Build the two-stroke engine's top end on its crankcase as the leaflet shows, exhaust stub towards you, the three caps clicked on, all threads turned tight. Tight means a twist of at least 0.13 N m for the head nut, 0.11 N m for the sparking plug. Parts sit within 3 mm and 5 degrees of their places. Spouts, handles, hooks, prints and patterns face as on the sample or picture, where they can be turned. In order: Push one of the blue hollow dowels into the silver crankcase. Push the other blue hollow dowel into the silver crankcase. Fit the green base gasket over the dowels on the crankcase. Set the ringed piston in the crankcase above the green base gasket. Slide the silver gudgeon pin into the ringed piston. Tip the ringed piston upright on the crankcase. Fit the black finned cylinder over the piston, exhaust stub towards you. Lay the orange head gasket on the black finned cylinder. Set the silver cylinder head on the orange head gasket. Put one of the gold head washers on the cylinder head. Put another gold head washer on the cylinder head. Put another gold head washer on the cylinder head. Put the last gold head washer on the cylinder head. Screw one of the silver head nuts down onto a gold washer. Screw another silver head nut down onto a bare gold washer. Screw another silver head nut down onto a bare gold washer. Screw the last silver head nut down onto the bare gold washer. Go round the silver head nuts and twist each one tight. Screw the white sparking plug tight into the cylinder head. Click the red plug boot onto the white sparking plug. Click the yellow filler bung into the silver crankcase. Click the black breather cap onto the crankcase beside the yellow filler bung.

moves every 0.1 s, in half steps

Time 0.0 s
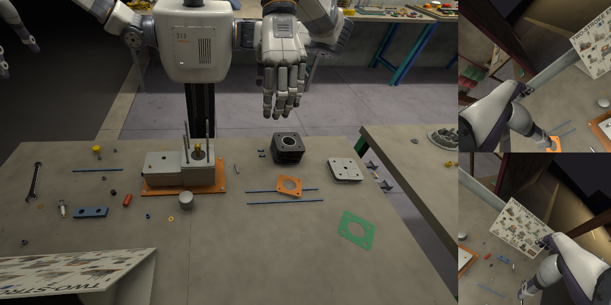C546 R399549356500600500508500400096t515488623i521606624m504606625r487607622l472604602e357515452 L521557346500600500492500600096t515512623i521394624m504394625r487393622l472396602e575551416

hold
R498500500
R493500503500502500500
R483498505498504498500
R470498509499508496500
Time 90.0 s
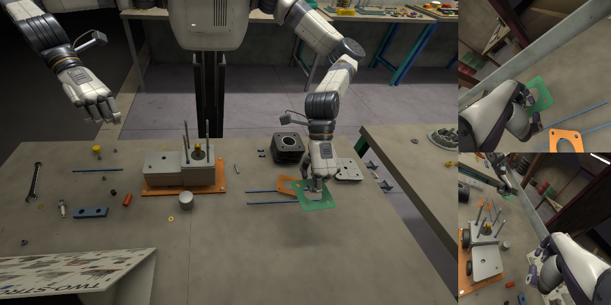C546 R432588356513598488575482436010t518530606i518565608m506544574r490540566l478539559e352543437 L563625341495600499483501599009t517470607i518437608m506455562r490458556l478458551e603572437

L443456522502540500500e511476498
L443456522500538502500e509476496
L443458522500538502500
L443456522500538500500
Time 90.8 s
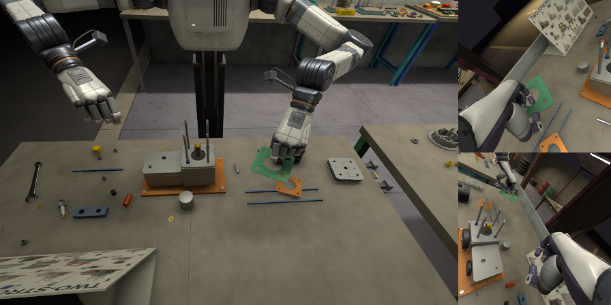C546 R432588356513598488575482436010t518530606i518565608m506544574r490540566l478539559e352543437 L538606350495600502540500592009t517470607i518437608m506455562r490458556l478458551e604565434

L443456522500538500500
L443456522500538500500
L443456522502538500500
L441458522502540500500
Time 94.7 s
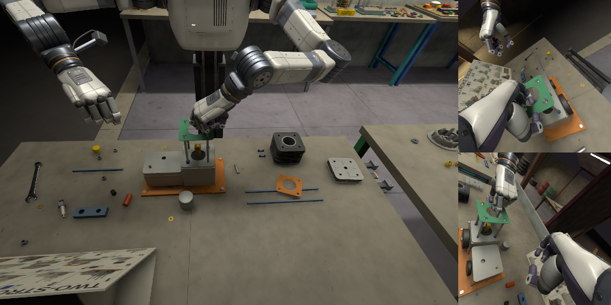C546 R432588356513598488575482436010t518530606i518565608m506544574r490540566l478539559e352543437 L491602370501600508599498516009t516471607i518437608m506455562r489457555l478458551e580567414

L498522498500504498500
L498522498500504498500
L500516498
L500512500
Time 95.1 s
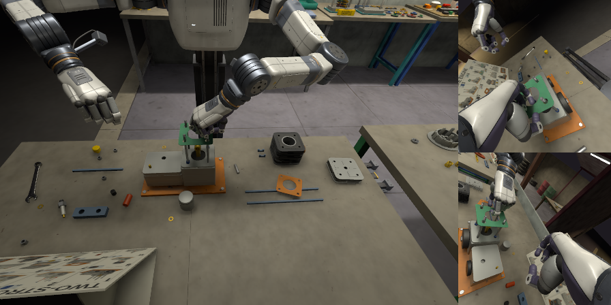C546 R432588356513598488575482436010t518530606i518565608m506544574r490540566l478539559e352543437 L490606370502600508599497513009t516471607i518437608m506455562r489457555l478458551e578569414

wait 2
L504508499
hold
Lt500496498i501505498
Lt500499499i500502499
Lt500501500i500499500
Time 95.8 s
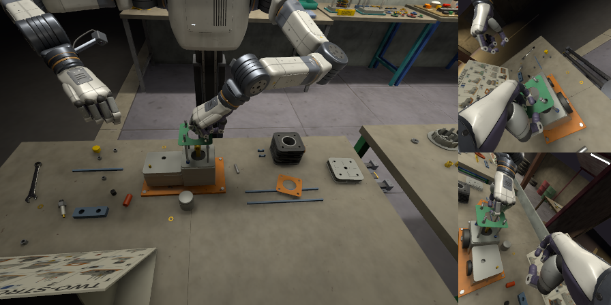C546 R432588356513598488575482436010t518530606i518565608m506544574r490540566l478539559e352543437 L490606370502600507599497513009t516471607i518437608m506455562r489457555l478458550e578569414

Lt500504500i500497500
Lt499506501i499494500
Lt500506501i499492500m500501505r501503503l501501504
Lt500504499m500502507r501503508l500501503
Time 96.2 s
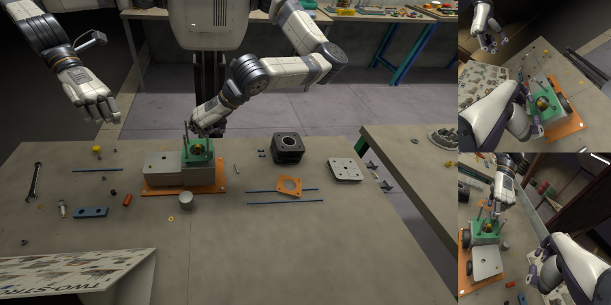C546 R432588356513598488575482436010t518530606i518565608m506544574r490540566l478539559e352543437 L490606370502600507599497513018t516477608i517431608m506455564r490458555l478459551e578569414

Lm500501508r501503509l501502506
Lt501500499m500500506r500501511l500501503
Lm500500504r499500509
Lm500500503r499498509l500500502
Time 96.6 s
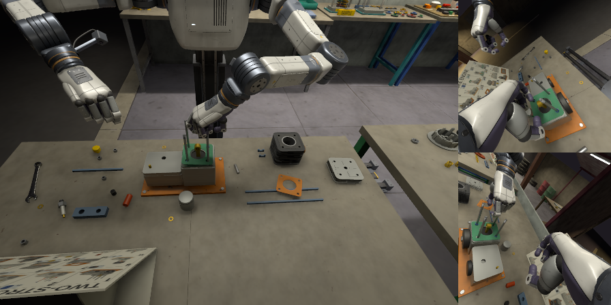C546 R432587356513598488575482436010t518530606i518565608m506544574r490540566l478539559e353543437 L490606370502600506599497513020t517478607i517428608m506457572r490461564l478460556e579569414

Lr499498508
hold
Ll501500502
hold
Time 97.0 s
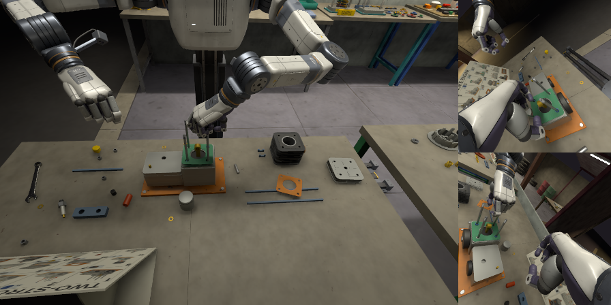C546 R432587356513598488575482436010t518530606i518565608m506544574r490540566l478539559e353543437 L490605370502600506599498513020t517478607i517428608m506457574r490460567l479461559e579569414

R509510496504500499500t500501500i500499500 L505502495504498499500
R538534495513504494500t500504499i500496499m500500499r500500499 L514462492502494498500
R566558494522506492500t500501500i500499500m500500501r500499500 L524424492502486502500r500499503e525460498
R578568498524508490500r500499500 L540416493497476506500r500499499
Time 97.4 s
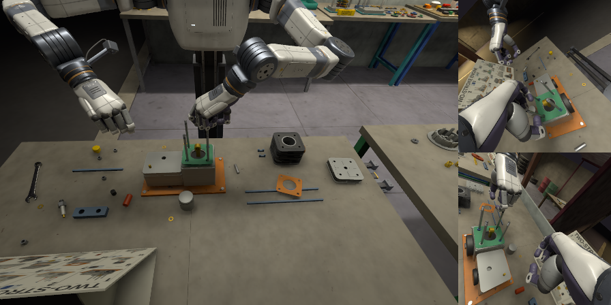C546 R441596356517599499572487432007t518532606i518563608m507544574r490540566l478539559e356545432 L493595369500600506598498520020t517478607i517428608m506457574r490459571l479461560e581565414

R579566500525508488500t500499501r500500501 L558434496495466507500r500500497
R577564502525508488500r500501500 L568460496492462509500r500500497
R579566500525508488500 L577478492492462509500
R578568498524508490500 L581494489493464507500r500500498
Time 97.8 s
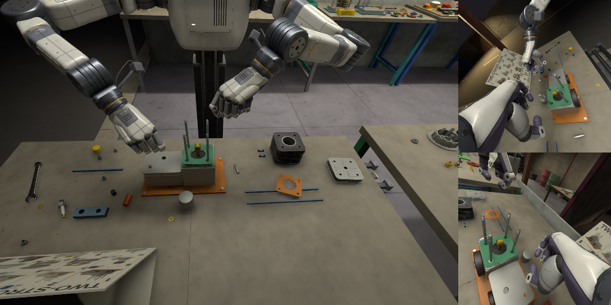C546 R458609357526595515567494426008t518531606i518563608m507544574r490540566l478539559e365552420 L508588367494600499589506546020t517478607i517428608m506457574r490459569l479461560e595562423

R575568500522508490500 L585500489493462507500
R568562505520506491500 L585500491490462508500
R561556511516504493500e542530471 L587500492490462508500r500501499
R546548517 L585500491493464507500r500501499
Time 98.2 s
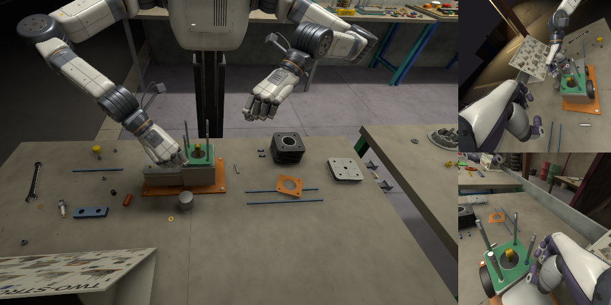C546 R472622359532591527564500423008t518531606i518563608m507544574r490540566l478539559e375560412 L526588365489599490572514568020t517478607i517428608m506457574r490460567l479461560e608562437

R529538518502502498500 L575500492493468507500e540486556
R514526513 L542502496495482503500
R503514505
R500506498
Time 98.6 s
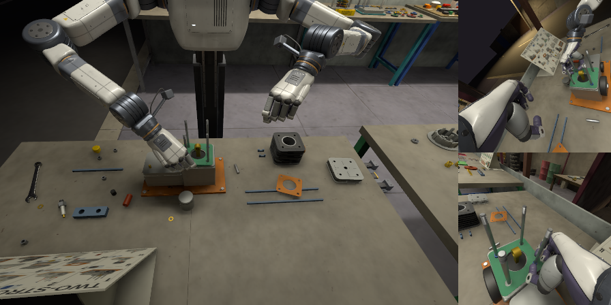C546 R475627361533591527564500423008t518531606i518563607m507544574r490540566l478539559e378563411 L534588364488598486564518575020t517478607i517428608m506457574r490460567l479461560e613560444

hold
R500504498
R500504498t499500500
R500504498 L500500500
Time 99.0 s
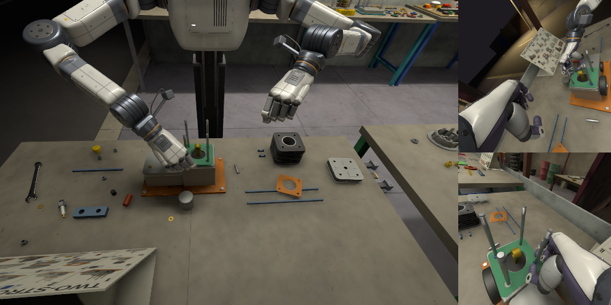C546 R476627360533591527564500423007t518531606i518563607m507544574r490540566l478539559e378563411 L534588364489598487564518575020t517478607i517428608m506457574r490460567l479461560e613560444

R500504498
R500504500
R500504502i499501501
R498504502
hold
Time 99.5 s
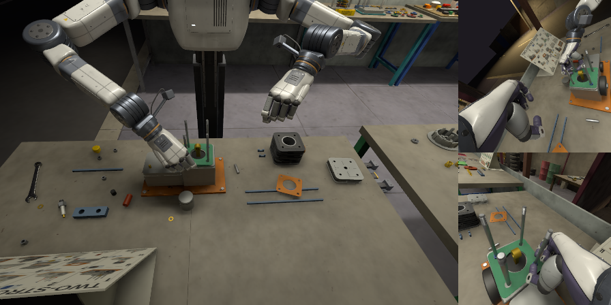C546 R476627360533591527564500423007t517531606i518563607m507544574r490540566l478539559e378563411 L534588364489598487564518575020t517478607i517428608m506457574r490460567l479461560e613560444

R496504499
hold
Ri499501502
R498504498t499499501
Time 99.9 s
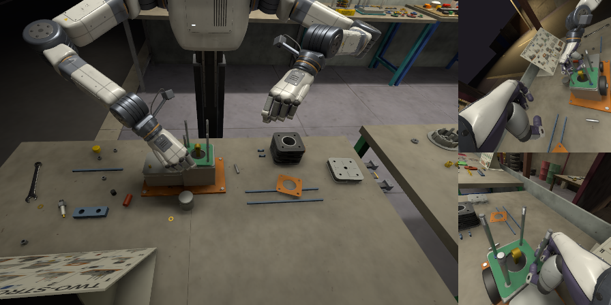C546 R476626360533591527564500423007t518531606i518563608m507544574r490540566l478539559e378563411 L534588364489598487564518575020t517478607i517428608m506457574r490460567l479461560e613560444

hold
R500506500
Ri499501501
hold
R498510500i500502500
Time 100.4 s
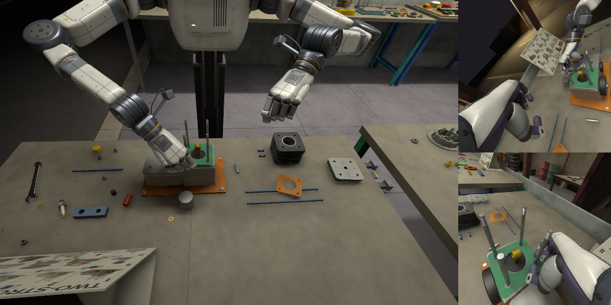C546 R476626360533591527564500423007t517531606i518562608m507544574r490540566l478539559e378563411 L534588364489598487564518575020t517478607i517428608m506457574r490460567l479461560e613560444

hold
R498502502
R498494502i499502501
R498494500
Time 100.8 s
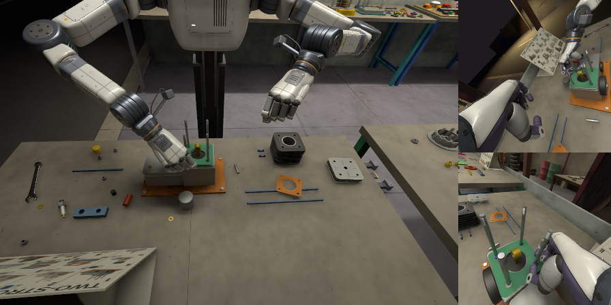C546 R476626361532591527564500423008t517531607i518564608m507544575r490540566l478539559e378563411 L534588364489598487564518575020t517478607i517428608m506457574r490460567l479461560e613560444

hold
Rt501500500i500499500
hold
hold
hold
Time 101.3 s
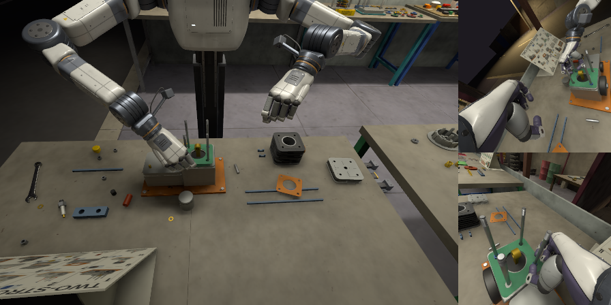C546 R476626360532591527564500423008t517530607i518564608m507544575r490540566l478539559e378563411 L534588364489598487564518575020t517478607i517428608m506457574r490460567l479461560e613560444

R498498500 L500502498
hold
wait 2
R498502500
R496504501
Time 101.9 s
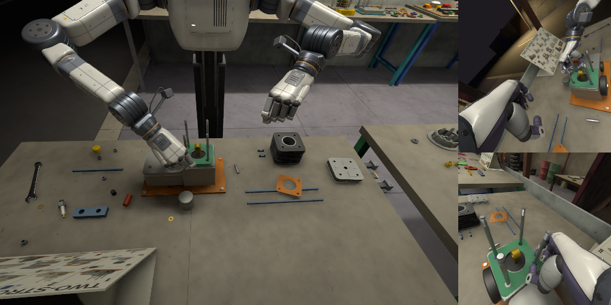C546 R475626360532591527564500423008t518530607i518564608m507544575r490540566l478539559e378563411 L534588364489598487564518575020t517478607i517428608m506457574r490460567l479461560e613560444

R498508502
R500510502
hold
R500506500
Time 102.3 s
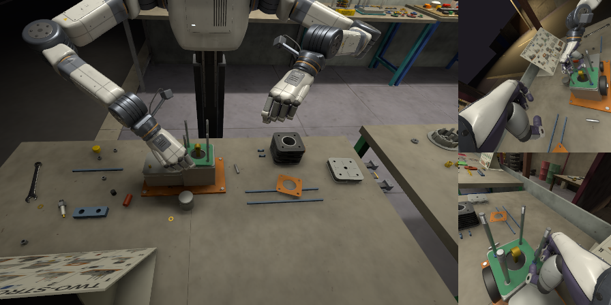C546 R475626361533591527564500423008t518530607i518563608m507544575r490540566l478539559e377563411 L534588364489598487564518575020t517478607i517428608m506457574r490460567l479461560e613560444

hold
R502506498
Rt499501499
hold
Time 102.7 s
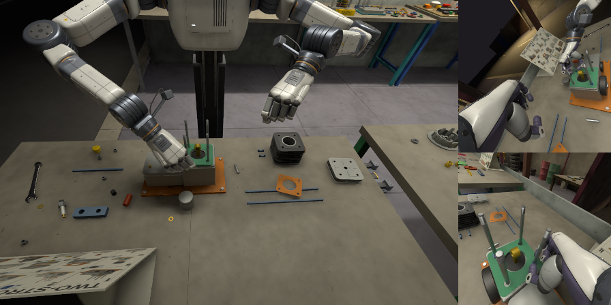C546 R475626360533591527564500423007t518531606i518562608m507544575r490540566l478539559e378563411 L534588364489598487564518575020t517478607i517428608m506457574r490460567l479461560e613560444

Ri500501500
R502504502
R500504502
R498504502
Rt500499501
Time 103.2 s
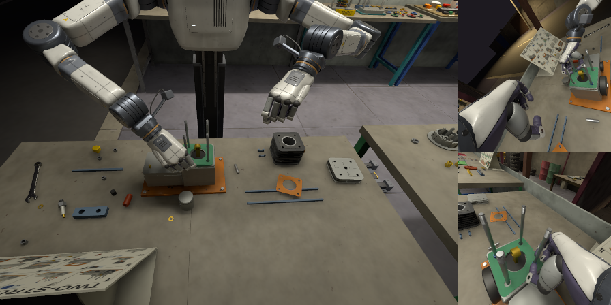C546 R475627360533591527564500423007t517532605i518563607m507544575r490540566l478539559e378563411 L534588364489598487564518575020t517478607i517428608m506457574r490460567l479461560e613560444

R496504499
R498504498i500500501
hold
Rt499499501i499501501
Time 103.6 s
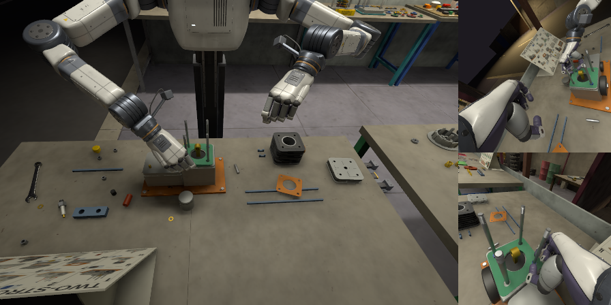C546 R475627360533591527564500423007t518531606i518563607m507544575r490540566l478539559e378563411 L534588364489598487564518575020t517478607i517428608m506457574r490460567l479461560e613560444

R502504500i499501501
hold
R500506502
R498510502
hold
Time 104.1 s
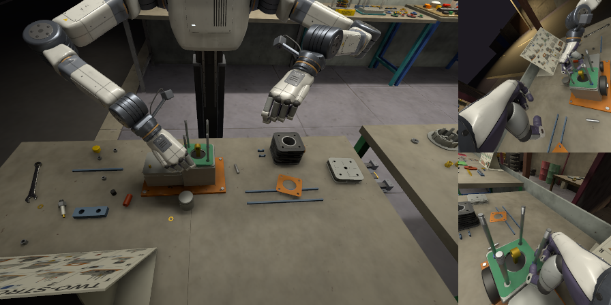C546 R475626360533591527564500423008t517531607i518563608m507544575r490540566l478539559e378564411 L534588364489598487564518575020t517478607i517428608m506457574r490460567l479461560e613560444

R498504502
R498496502i499501501
R500494500
hold
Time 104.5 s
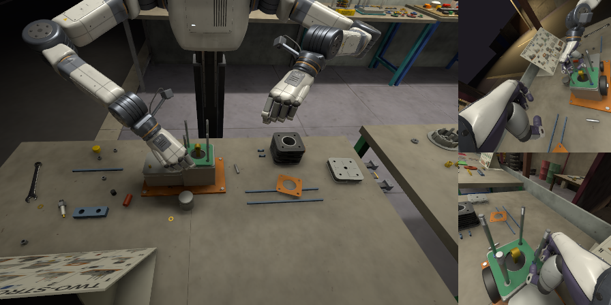C546 R475626360532591527564500423008t517530607i518564609m507544575r490540566l478539559e378563411 L534588364489598487564518575020t517478607i517428608m506457574r490460567l479461560e613560444

Rt501500499i500500499
hold
hold
R498502502
R498504502
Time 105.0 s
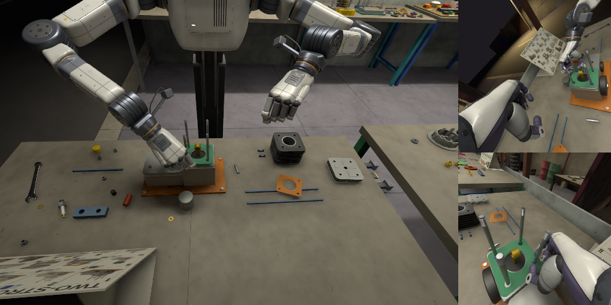C546 R475626360532591527564500423008t518530606i518564608m507544575r490540566l478539559e378563411 L534588364489598487564518575020t517478607i517428608m506457574r490460567l479461560e613560444

R498508502
R500510502e500494498
R500506500e500494498
Ri500500501
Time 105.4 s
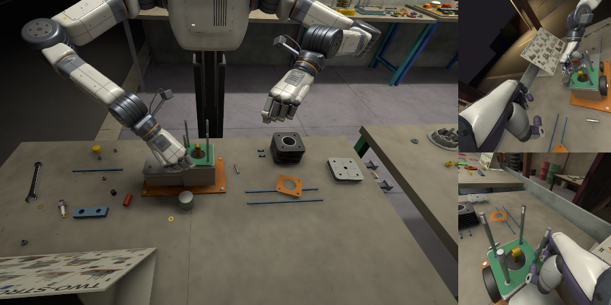C546 R475627361533591527564500423008t518531606i518563607m507544575r490540566l478539559e378562411 L534588364489598487564518575020t517478607i517428608m506457574r490460567l479461560e613560444

R500506498t499500501
Ri500500501
R502506498
hold
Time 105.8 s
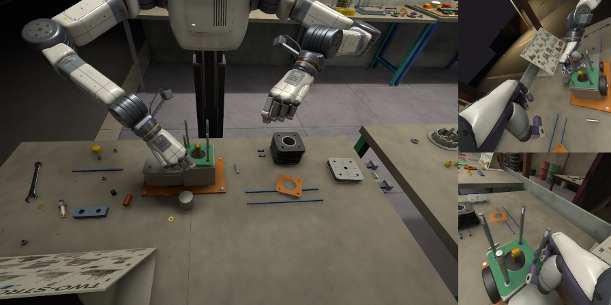C546 R475627360533591527564500423008t518530606i518562607m507544575r490540566l478539559e378563411 L534588364489598487564518575020t517478607i517428608m506457574r490460567l479461560e613560444

R502506500
R500506502
hold
R495506503t499500501i499502502
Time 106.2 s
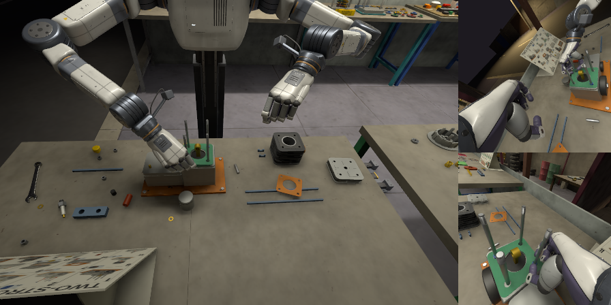C546 R476627360533591527564500423007t518531606i518562607m507544575r490540566l478539559e378563411 L534588364489598487564518575020t517478607i517428608m506457574r490460567l479461560e613560444

R496506501
R496506499
hold
R498506498
Ri499501500
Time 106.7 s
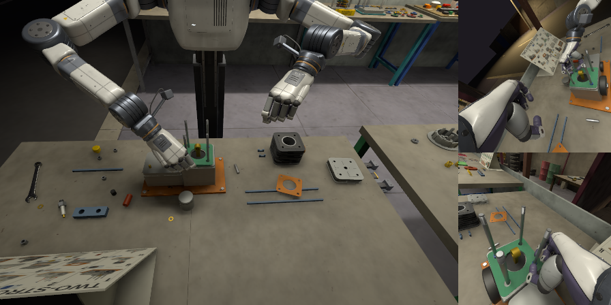C546 R475626360533591527564500423007t517531607i518563608m507544575r490540566l478539559e378563411 L534588364489598487564518575020t517478607i517428608m506457574r490460567l479461560e613560444

R500508498
R500508500
Rt499499500
R498510502
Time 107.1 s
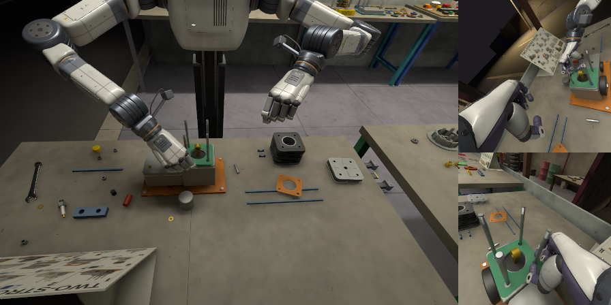C546 R476627360533591527564500423007t517531606i518563607m507544575r490540566l478539559e378563411 L534588364489598487564518575020t517478607i517428608m506457574r490460567l479461560e613560444

R498512502
R498504502t500499500
R498496502
R498494500
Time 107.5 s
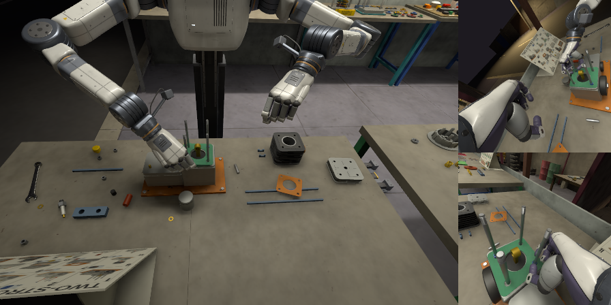C546 R475626360532591527564500423008t517531606i518564608m507544575r490540566l478539559e378563411 L534588364489598487564518575020t517478607i517428608m506457574r490460567l479461560e613560444

hold
Ri500499499
hold
R500500500
R500502502
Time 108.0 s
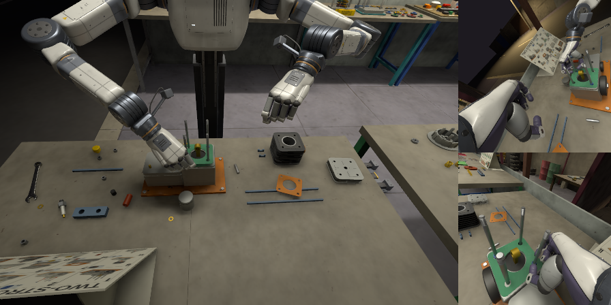C546 R475626360532591527564500423008t517531606i518563607m507544575r490540566l478539559e378562411 L534588364489598487564518575020t517478607i517428608m506457574r490460567l479461560e613560444

R498504502
R498508502
R500508500
R500506500
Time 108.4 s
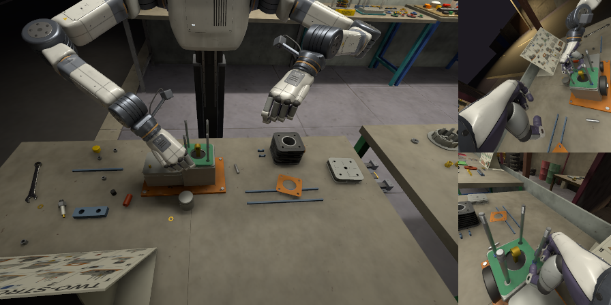C546 R475627360533591527564500423008t517530606i518563607m507544575r490540566l478539559e378563411 L534588364489598487564518575020t517478607i517428608m506457574r490460567l479461560e613560444

R500506500i500500501
hold
R502506498t500501500
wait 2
R502506500i499502502
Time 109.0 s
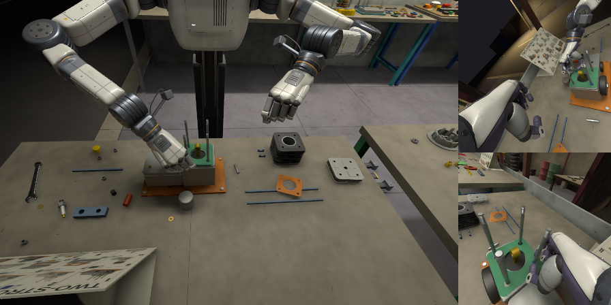C546 R475627360533591527564500423007t518531606i518562607m507544575r490540566l478539559e378563411 L534588364489598487564518575020t517478607i517428608m506457574r490460567l479461560e613560444

R502506502t499500501
R499506504
hold
R496508501t500499501
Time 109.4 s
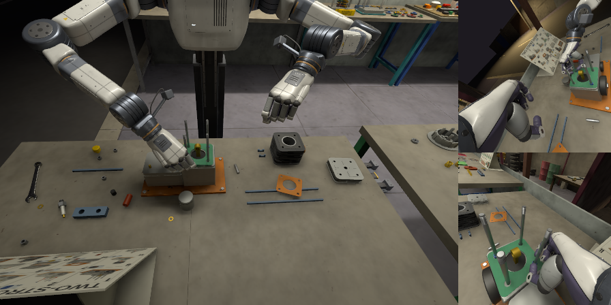C546 R475626360533591527564500423006t518532606i518563608m507544575r490540566l478539559e378563411 L534588364489598487564518575020t517478607i517428608m506457574r490460567l479461560e613560444

R496508499t500498501
hold
R498508498t499498501
Rt499498501
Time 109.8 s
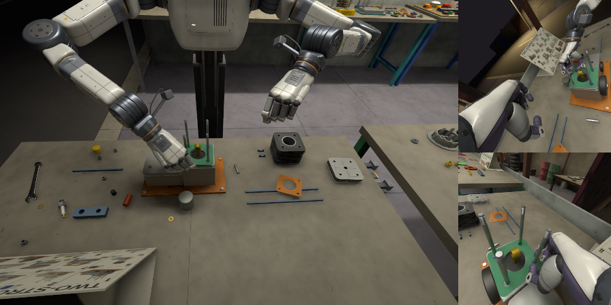C546 R475626360533591527564500423007t518531607i518562608m507544575r490540566l478539559e378563411 L534588364489598487564518575020t517478607i517428608m506457574r490460567l479461560e613560444

R500508500
hold
R498508502i500502501
R498512502
Rt499498501
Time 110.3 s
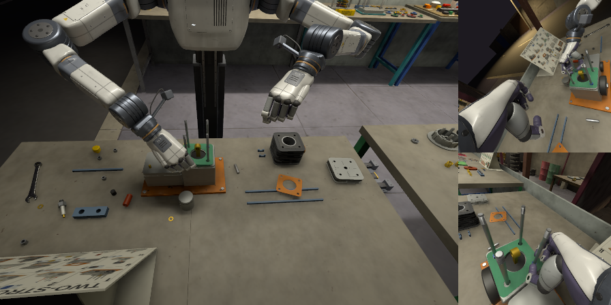C546 R475627360533591527564500423007t518531606i518562608m507544575r490540566l478539559e378563411 L534588364489598487564518575020t517478607i517428608m506457574r490460567l479461560e613560444

R498504502i499503501
R498496502t498498501
hold
Rt499500500
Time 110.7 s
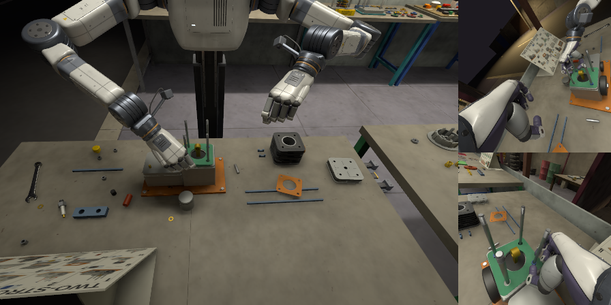C546 R475626360532591527564500423010t516529607i517565609m507544575r490540566l478539559e378563411 L534588364489598487564518575020t517478607i517428608m506457574r490460567l479461560e613560444

R502498500t501501499i500499499
Ri500498499
hold
hold
R498502500t500501500
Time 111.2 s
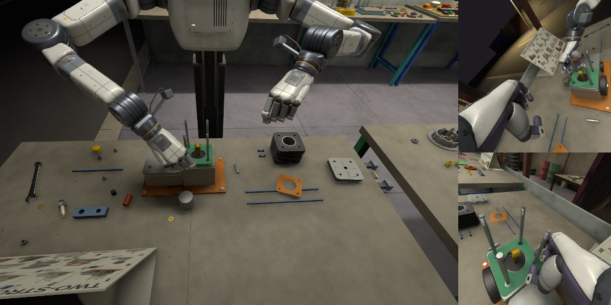C546 R475626360532591527564500423009t517530606i518564608m507544575r490540566l478539559e378563411 L534588364489598487564518575020t517478607i517428608m506457574r490460567l479461560e613560444

R498502502
R498506502
R500510502
R500508500
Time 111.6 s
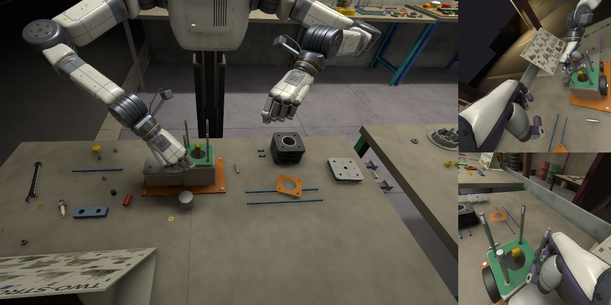C546 R475627360533591527564500423007t517531606i518563607m507544575r490540566l478539559e378563411 L534588364489598487564518575020t517478607i517428608m506457574r490460567l479461560e613560444

R500508500
Ri500500501
R500508500
R502508500t500499500
Rt500499501
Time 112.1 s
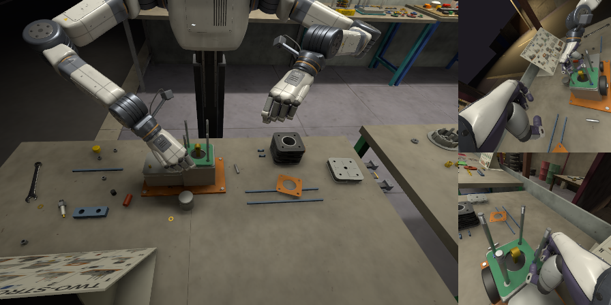C546 R475627360533591527564500423007t518531606i518562607m507544575r490540566l478539559e378563411 L534588364489598487564518575020t517478607i517428608m506457574r490460567l479461560e613560444

hold
R500506502i499501502
Ri499502502
R497508504
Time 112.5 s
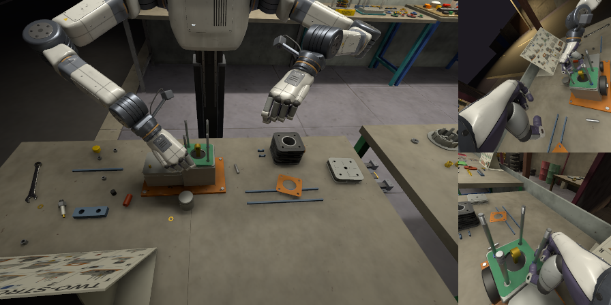C546 R475627360533591527564500423007t518531606i518562608m507544575r490540566l478539559e378563411 L534588364489598487564518575020t517478607i517428608m506457574r490460567l479461560e613560444

R498508502t499499501
hold
R498508500
hold
R500508500t499498501
hold
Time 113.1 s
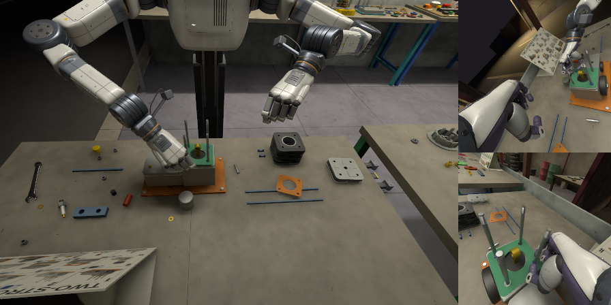C546 R475627360533591527564500423007t518531606i518562608m507544575r490540566l478539559e378563411 L534588364489598487564518575020t517478607i517428608m506457574r490460567l479461560e613560444

Ri499503502
hold
R498512502
R498514502i499503501
R498506502
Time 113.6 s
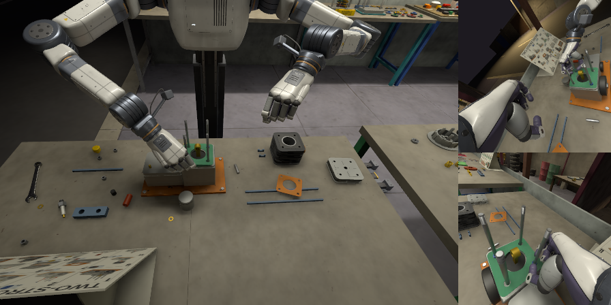C546 R475627360533591527564500423008t518531606i518563608m507544575r490540566l478539559e378563411 L534588364489598487564518575020t517478607i517428608m506457574r490460567l479461560e613560444

R498498502
R498496500
Rt499499500
Rt500501499i500499499
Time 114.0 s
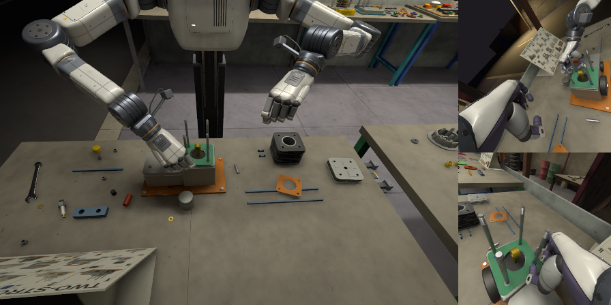C546 R475626360532591527564500423010t517530607i517565609m507544575r490540566l478539559e378563411 L534588364489598487564518575020t517478607i517428608m506457574r490460567l479461560e613560444

Ri500498499
hold
hold
R484498489
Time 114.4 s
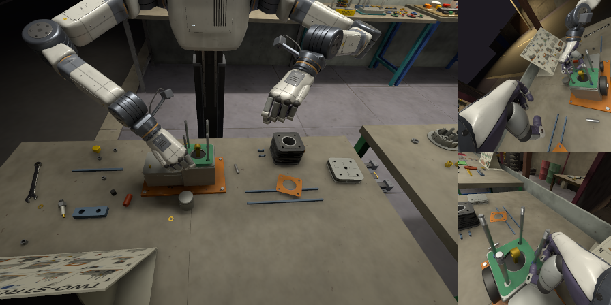C546 R475626360532591527564500423008t517531606i518564608m507544575r490540566l478539559e378563411 L534588364489598487564518575020t517478607i517428608m506457574r490460567l479461560e613560444

R468494484
R458498494
R461504513e472490521
R471508525
